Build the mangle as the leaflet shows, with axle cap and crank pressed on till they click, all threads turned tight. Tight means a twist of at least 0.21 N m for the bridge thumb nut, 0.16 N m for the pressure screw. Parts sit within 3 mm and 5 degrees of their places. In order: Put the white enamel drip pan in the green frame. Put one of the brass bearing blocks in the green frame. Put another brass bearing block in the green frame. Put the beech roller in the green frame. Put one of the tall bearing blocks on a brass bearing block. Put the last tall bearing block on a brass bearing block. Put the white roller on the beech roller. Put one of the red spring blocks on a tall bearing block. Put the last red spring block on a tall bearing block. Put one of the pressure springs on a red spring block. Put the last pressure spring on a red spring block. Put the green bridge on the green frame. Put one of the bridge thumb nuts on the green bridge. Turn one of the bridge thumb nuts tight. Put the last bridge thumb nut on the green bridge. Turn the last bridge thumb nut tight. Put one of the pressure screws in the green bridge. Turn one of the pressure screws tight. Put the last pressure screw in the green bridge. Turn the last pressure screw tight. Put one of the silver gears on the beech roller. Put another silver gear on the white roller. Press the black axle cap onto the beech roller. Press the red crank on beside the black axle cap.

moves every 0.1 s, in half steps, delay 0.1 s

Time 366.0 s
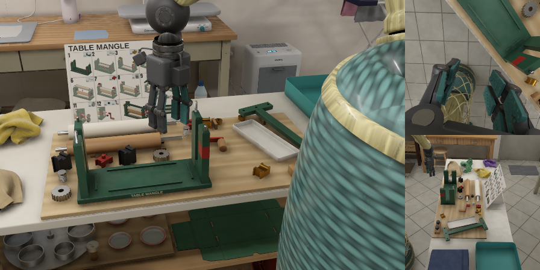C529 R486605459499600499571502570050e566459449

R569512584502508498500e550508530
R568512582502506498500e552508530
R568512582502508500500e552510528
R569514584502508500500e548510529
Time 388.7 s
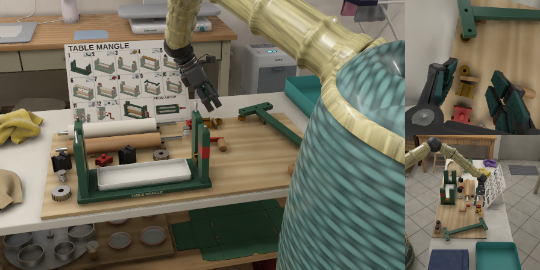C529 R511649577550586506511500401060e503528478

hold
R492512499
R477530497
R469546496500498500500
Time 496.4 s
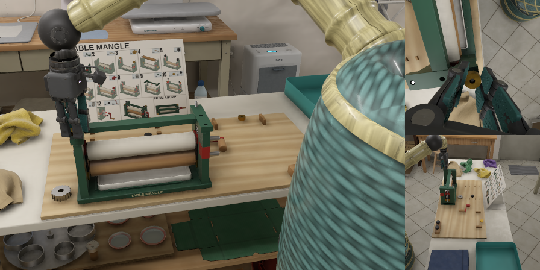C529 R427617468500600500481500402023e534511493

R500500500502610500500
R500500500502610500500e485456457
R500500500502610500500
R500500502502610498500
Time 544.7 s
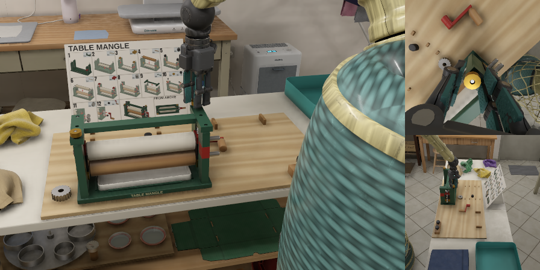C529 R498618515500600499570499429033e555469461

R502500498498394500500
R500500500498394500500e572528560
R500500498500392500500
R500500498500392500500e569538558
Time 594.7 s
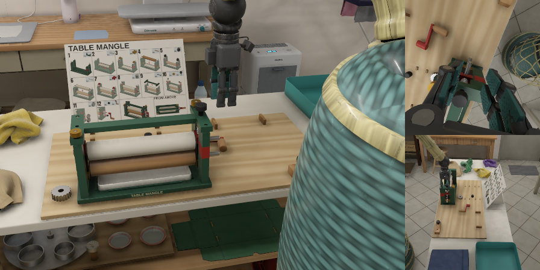C529 R518612502500600500534500406042e553459439

R571536506500418498503e584510566
R569536506500418500500
R569536506500418500500
R569536506500418498500
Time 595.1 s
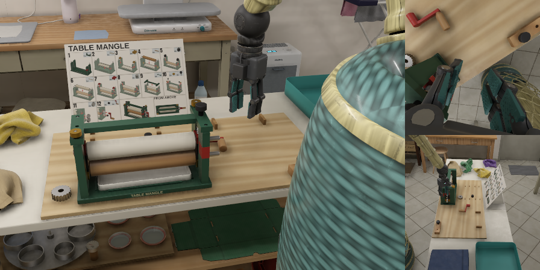C529 R533620504500600500583500444045e573461454

R567536506500420498500e579524553
R569536506500418500500
R571536506500418500500
R569536508500420500500
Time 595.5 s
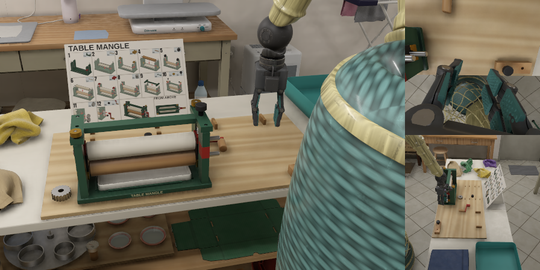C529 R548628506500600500600500503045e592466466

R565536506500420498500e545522527
R567534506502420498500e510512515
R559528505502430498500e501508512
R545522503500446500500e501506510
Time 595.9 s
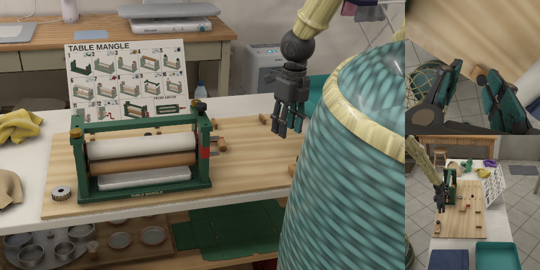C529 R563637507500600500580500560045e603471472

R529514503500468500500e495504505
R512506503502486498500e492500501
Re492498499
hold
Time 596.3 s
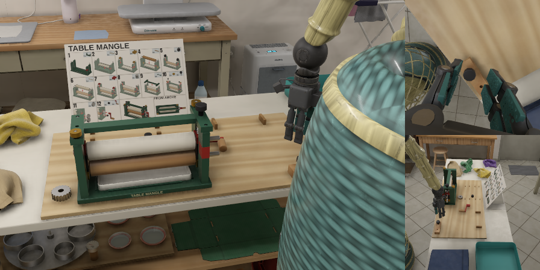C529 R571640508500600500560500580045e604472474

hold
R511518489
R522540481498500502500
R524556481
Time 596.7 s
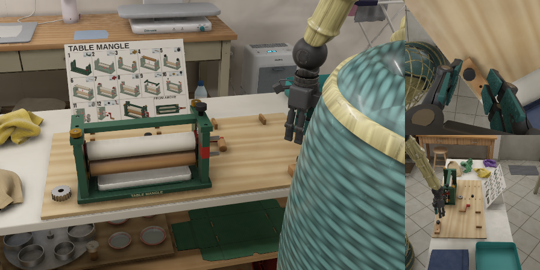C529 R571642507500600500560499580045e602472474

R520560485
R509556491
R500544496
R500524498
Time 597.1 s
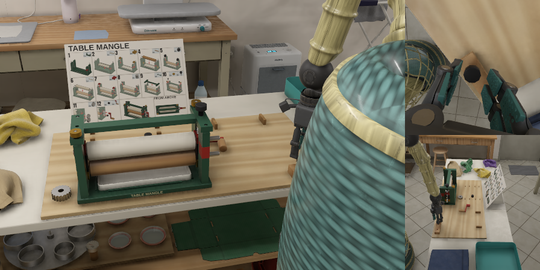C529 R575654504499600499560501580045e594480483

hold
hold
R500498498502500500472
hold
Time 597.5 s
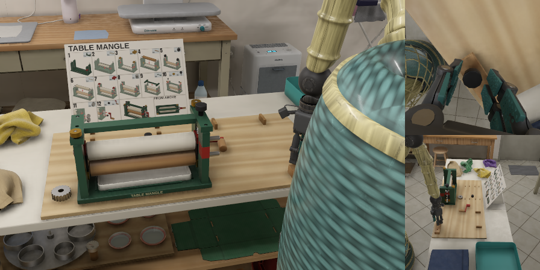C529 R575658504499600499560501580045e591482486

hold
hold
hold
hold
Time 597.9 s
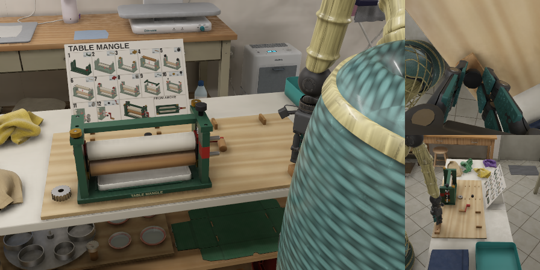C529 R575658504499600500560500580028e589482486

hold
hold
R500474500
R498452500500498500500
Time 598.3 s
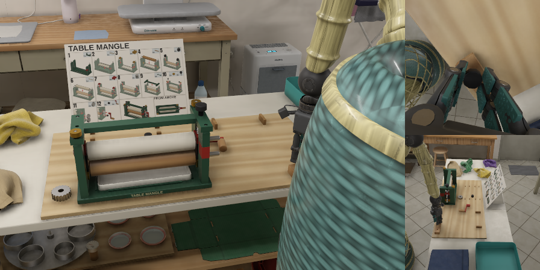C529 R575658504499600500560500580028e589482486

R492440497500488500500
R481440494500474500500
R457436493498458500500e549468456
R435432492498446500500e523468453
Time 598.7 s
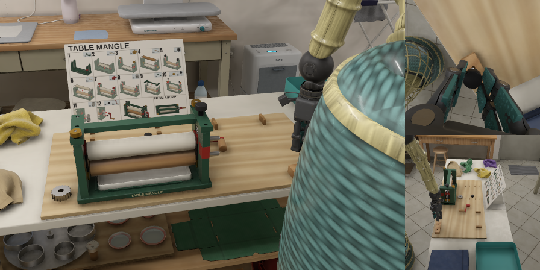C529 R574647504499600500555500584028e600474477

R420430487500438500500e495466454
R414434486500436500500e495474462
R412438486500438500500e496480470
R412440488498438502500e491484473
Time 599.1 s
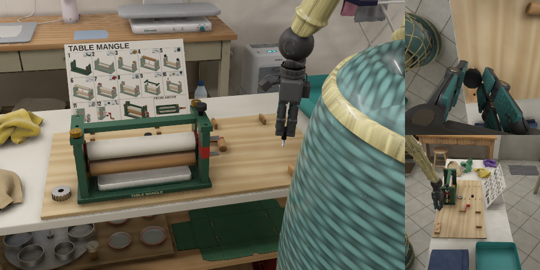C529 R557631501500600500510500600028e601467467

R412440488498438502500e483482472
R410440487498438500500e481484476
R410438487498436500500e483488480
R412440486498436502500e490492487
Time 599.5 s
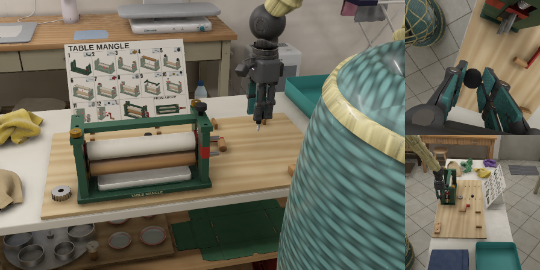C529 R538617499501600500464500593028e597463460

R412442488498438502500e502502504
R410444489500438502500
R406450487500438502500
R402456486498438502500
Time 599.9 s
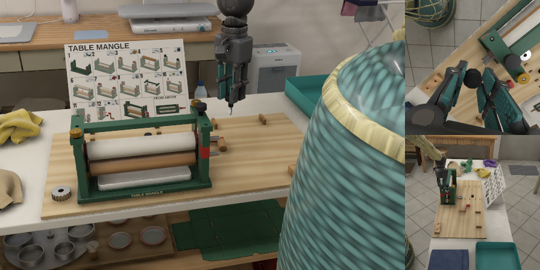C529 R518604496501600500424501565028e595462459

R400466486498438500500
R398476486498438500500
R393486485498438502500
R393494483498438502500
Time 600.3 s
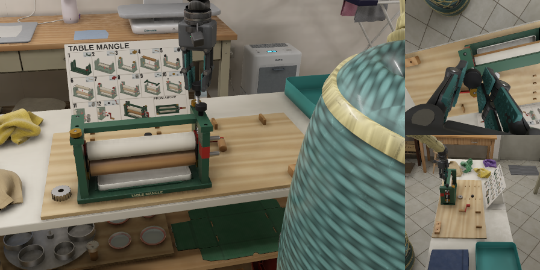C529 R496596493501600500403501523028e590468468

R393502485500438502500
R391506485500436502500
R391508483498438502500
R391510485498438502500
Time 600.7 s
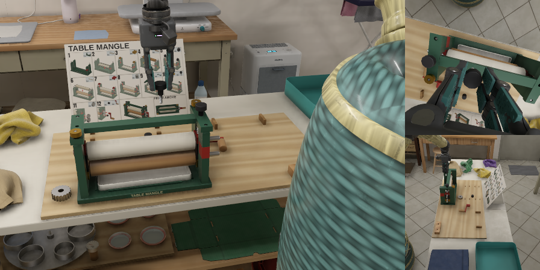C529 R476595490501600500402501482028e575476478

R393510485500438502500
R393510483500438502500
R393510483500438502500
R395514484500438502500
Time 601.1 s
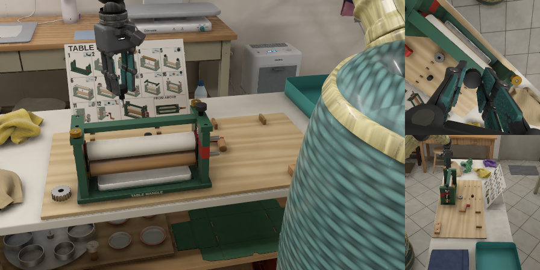C529 R450597486501600500425501434028e556486483

R400520486500440502500e422562519
R410526487498444502500e430566520
R441532491498460502500e449548512
R469534496500476502500e471530508
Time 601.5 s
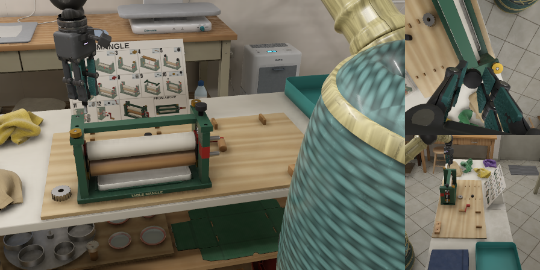C529 R428600483501600500462501408028e539499487

R490520497
hold
R502500500500500500500
hold
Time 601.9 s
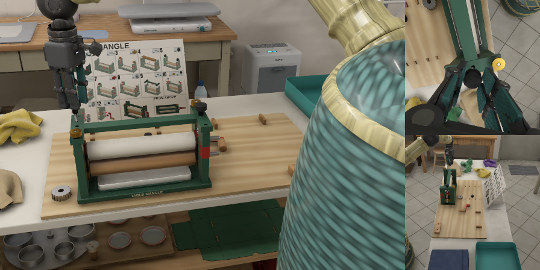C529 R424605482500600500472500404028e535503488

R500502500
R500510498500500502500
R500520496
R500526496
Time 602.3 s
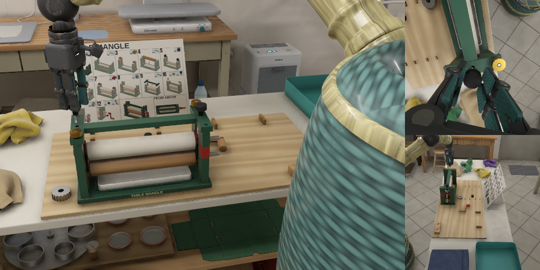C529 R424607482500600500472500404028e535503488

R500526498
R500526500
R502522500500508502500
R502512498500546502500
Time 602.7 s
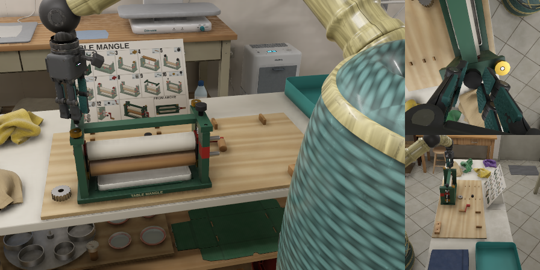C529 R424612482500600500471500404028e533505488

R500504500500586500500
R500504500500606498500
R500504500500612500500
R502504500502612500500
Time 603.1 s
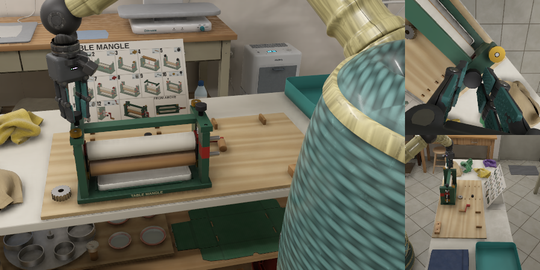C529 R424613482499600500420499440028e530500482

R502502500502612498500e473466445
R502502500502612498500
R502502502502612498500
R500502502502612498500
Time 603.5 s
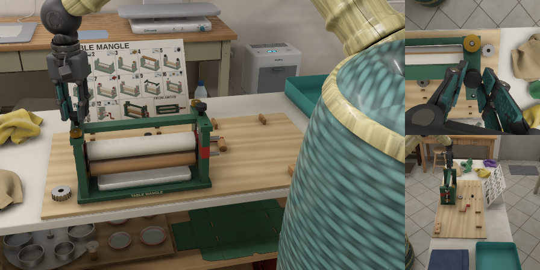C529 R424613482499600500402499519028e525492471

R500502502502612498500
R500502502502610498500
R500502502502610498500
R500502502502612498500
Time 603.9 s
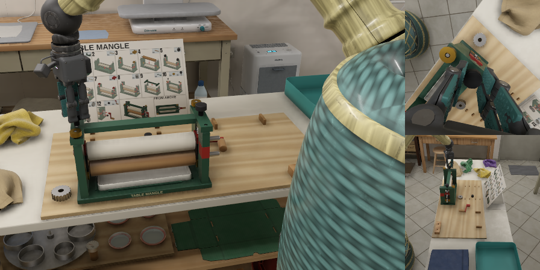C529 R424613482499600500449500586028e519486456

R500502502502612498500
R500502502502612498500
R500502504502610498500
R500502504502610498500
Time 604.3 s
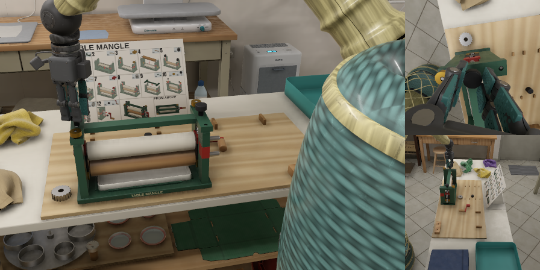C529 R424613481500600500530501595028e511484440

R500500504502610498500
R500500504502610498500
R500500504502610498500
R500500504502604498500
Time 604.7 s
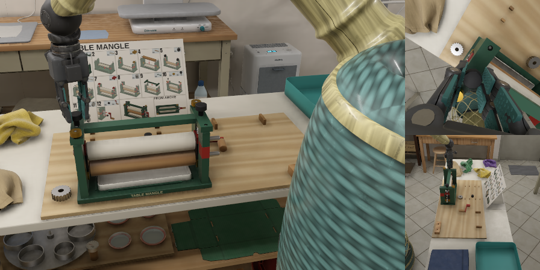C529 R424614481500600499591501542028e502485425

R500500504502596498500e474516455
R500500504504592498500e489508479
R500500504502592498500e497502494
R500500504502592500500e498502498
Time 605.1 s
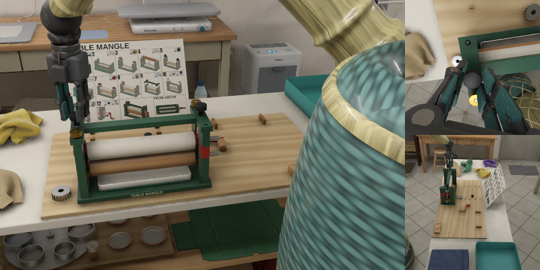C529 R424614481500600499596500471028e498488416

R500500504502592500500e498502496
R500500504502592500500e498502498
R500500504502592500500e498500500
R500500504500592500500e500500500
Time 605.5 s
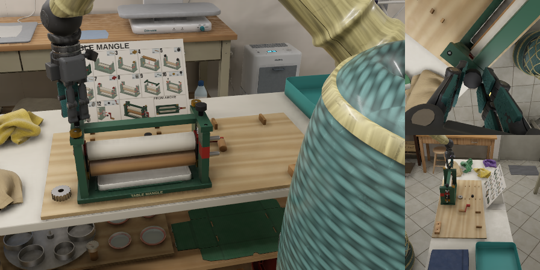C529 R424614481499600499555500416028e498488416

R500500504500592500500e500502500
R500500504502592498500e498502498
R500500504502586500500e503498508
R500500504500554500500
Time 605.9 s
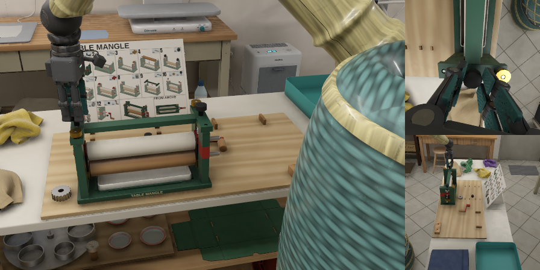C529 R424614481499600500489500401028e498488416

R500500504500520500500
hold
hold
R500500504502498500510
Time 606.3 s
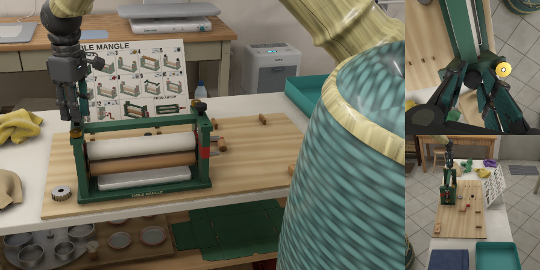C529 R424614481499600500473499404028e498487416

hold
hold
hold
R502500498500492500500e506496513
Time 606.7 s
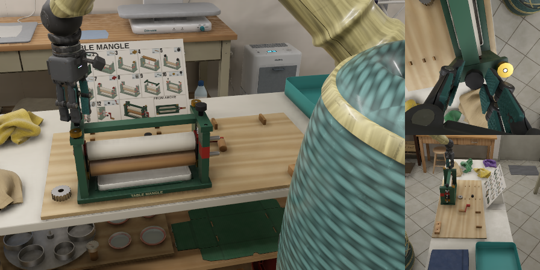C529 R424614482499600500473500404038e498488416

R502500498500454500500
R500500500498414500500
R500500500498396500500
R500500500500392500500
